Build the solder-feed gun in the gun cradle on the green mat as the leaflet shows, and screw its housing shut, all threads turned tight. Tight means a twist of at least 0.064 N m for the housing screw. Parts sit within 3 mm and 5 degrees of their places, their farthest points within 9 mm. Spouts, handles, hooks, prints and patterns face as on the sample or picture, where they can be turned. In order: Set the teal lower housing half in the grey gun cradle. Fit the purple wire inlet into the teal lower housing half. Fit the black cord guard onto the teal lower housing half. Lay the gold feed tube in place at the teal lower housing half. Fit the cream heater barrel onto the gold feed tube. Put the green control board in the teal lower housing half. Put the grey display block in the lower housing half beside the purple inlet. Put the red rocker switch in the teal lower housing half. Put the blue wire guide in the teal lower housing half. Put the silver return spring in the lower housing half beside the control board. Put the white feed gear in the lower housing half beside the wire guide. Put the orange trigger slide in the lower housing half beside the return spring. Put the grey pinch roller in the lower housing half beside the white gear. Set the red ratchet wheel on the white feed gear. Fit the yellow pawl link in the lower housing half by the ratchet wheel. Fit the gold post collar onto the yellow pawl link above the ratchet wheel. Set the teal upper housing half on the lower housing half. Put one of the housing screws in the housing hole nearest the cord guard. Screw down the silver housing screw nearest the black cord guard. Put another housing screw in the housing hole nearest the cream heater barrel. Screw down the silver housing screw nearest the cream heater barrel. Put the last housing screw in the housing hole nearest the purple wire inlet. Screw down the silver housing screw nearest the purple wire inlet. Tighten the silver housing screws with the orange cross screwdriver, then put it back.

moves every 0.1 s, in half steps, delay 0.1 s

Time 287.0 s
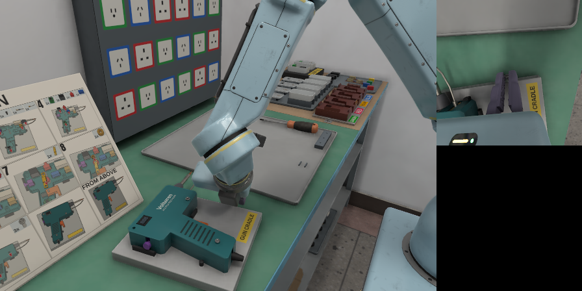C527 R507595372512592537594502466007e543483372

R497494489450500518500
R496494491452500518500e559496574
R497492495459500516500
R499492498473500509500
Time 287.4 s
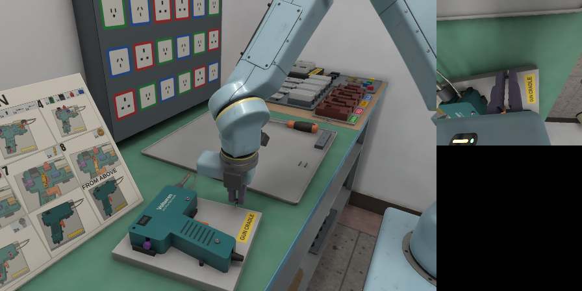C527 R506594371502600508594501466007e555481386

R498488499486500505500
R499476498493500502500
R497458497498494501500
R480444491500464500500
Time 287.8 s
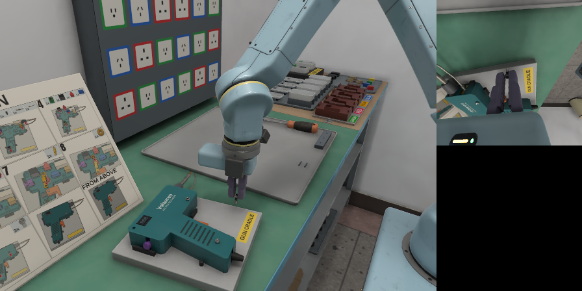C527 R505587370499600501596501471007e561479389

R458442479501434498500
R436462467499414498500
R424486457498404499500
R416502457500402500500
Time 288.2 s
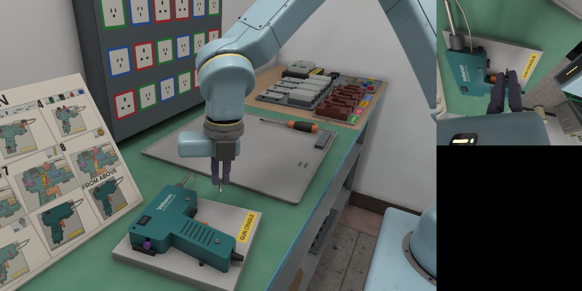C527 R492580362500600501594500534007e556483391

R415504455500400500500
R417504455500402500500
R419504456500404500500
R419502456500406500500e431556488
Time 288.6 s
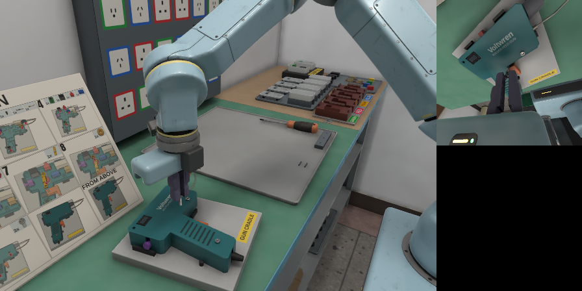C527 R474580352500600501547499588007e540494390

R422506459500414500500
R436510467499440502500
R455514476500470500500
R476510489500490500500
